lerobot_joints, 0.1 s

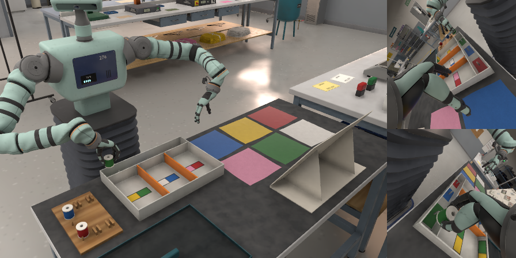R joints 31 52 -45 124 95 -77 -8, 319 -109 110, 0 -1 -100, 1 100 -1, 29, tips 12 19 104, 18 60 105, 4 60 105. L joints 16 77 -17 107 131 -80 -37, 381 337 176, 0 0 -100, -22 98 0, 81, tips 13 10 103, 18 -89 104, 3 -90 105. Torso joints 315. Base. Camera 1342 -539 856, -66 56 -50, 65 76 0
{"right_j1.pos": 30.8, "right_j2.pos": 51.7, "right_j3.pos": -44.8, "right_j4.pos": 123.8, "right_j5.pos": 94.7, "right_j6.pos": -76.6, "right_j7.pos": -7.8, "right_grip.pos": 36, "right_thumb_x.pos": 12.1, "right_thumb_y.pos": 19.0, "right_thumb_z.pos": 104.1, "right_index_x.pos": 18.1, "right_index_y.pos": 60.5, "right_index_z.pos": 105.2, "right_middle_x.pos": 3.5, "right_middle_y.pos": 60.1, "right_middle_z.pos": 104.7, "left_j1.pos": 15.8, "left_j2.pos": 77.4, "left_j3.pos": -17.0, "left_j4.pos": 106.9, "left_j5.pos": 130.8, "left_j6.pos": -79.5, "left_j7.pos": -36.7, "left_grip.pos": 100, "left_thumb_x.pos": 12.7, "left_thumb_y.pos": 10.3, "left_thumb_z.pos": 103.3, "left_index_x.pos": 17.8, "left_index_y.pos": -89.0, "left_index_z.pos": 104.3, "left_middle_x.pos": 3.4, "left_middle_y.pos": -89.5, "left_middle_z.pos": 105.3, "t1.pos": 315.0, "forward.pos": 0.0, "left.pos": 0.0, "turn_left.pos": 0.0}

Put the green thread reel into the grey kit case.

{"right_j1.pos": 31.7, "right_j2.pos": 46.8, "right_j3.pos": -46.7, "right_j4.pos": 123.3, "right_j5.pos": 90.9, "right_j6.pos": -78.2, "right_j7.pos": -3.8, "right_grip.pos": 17, "right_thumb_x.pos": 13.6, "right_thumb_y.pos": 36.7, "right_thumb_z.pos": 99.2, "right_index_x.pos": 17.4, "right_index_y.pos": 48.5, "right_index_z.pos": 102.2, "right_middle_x.pos": 3.8, "right_middle_y.pos": 54.0, "right_middle_z.pos": 103.0, "left_j1.pos": 15.7, "left_j2.pos": 77.3, "left_j3.pos": -17.0, "left_j4.pos": 106.8, "left_j5.pos": 130.8, "left_j6.pos": -79.5, "left_j7.pos": -36.8, "left_grip.pos": 100, "left_thumb_x.pos": 12.8, "left_thumb_y.pos": 10.3, "left_thumb_z.pos": 103.3, "left_index_x.pos": 17.8, "left_index_y.pos": -89.0, "left_index_z.pos": 104.3, "left_middle_x.pos": 3.5, "left_middle_y.pos": -89.5, "left_middle_z.pos": 105.3, "t1.pos": 315.3, "forward.pos": 0.0, "left.pos": -0.1, "turn_left.pos": 0.0}
